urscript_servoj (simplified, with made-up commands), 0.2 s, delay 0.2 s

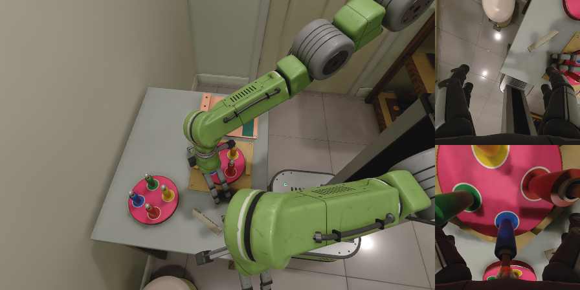R joints -32 37 15 23 26 -88 -66, 538 91 2, 1 0 -100, -56 83 0, 126, tips 18 -99 128, 18 102 129, -18 101 129, -18 -102 129. L joints 21 -29 79 59 125 141 -144, 424 331 165, 0 0 -100, 37 -93 0, 126, tips 18 74 147, 18 -74 147, -18 -74 147, -18 74 147. Torso joints 801. Base. Camera 468 393 696, 6 -51 -86, -99 -11 -1
right: servoj([-0.5610, 0.6372, 0.2663, 0.4028, 0.4525, -1.5439, -1.1512])
right: rq_move(0)
right: set_thumb([0.018, -0.099, 0.128])
right: set_index([0.018, 0.102, 0.129])
right: set_middle([-0.018, 0.101, 0.129])
right: set_ring([-0.018, -0.102, 0.129])
left: servoj([0.3651, -0.5071, 1.3745, 1.0378, 2.1847, 2.4582, -2.5129])
left: rq_move(0)
left: set_thumb([0.018, 0.074, 0.147])
left: set_index([0.018, -0.074, 0.147])
left: set_middle([-0.018, -0.074, 0.147])
left: set_ring([-0.018, 0.074, 0.147])
set_torso([0.801])
set_base([0.000, 0.000, 0.0000])

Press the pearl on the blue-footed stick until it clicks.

right: servoj([-0.5570, 0.6840, 0.1760, 0.3729, 0.4234, -1.4634, -1.1862])
right: set_thumb([0.018, -0.101, 0.126])
right: set_middle([-0.018, 0.102, 0.129])
left: servoj([0.3630, -0.4932, 1.3728, 1.0240, 2.1817, 2.4612, -2.5134])
set_torso([0.799])
set_base([0.000, 0.000, -0.0001])
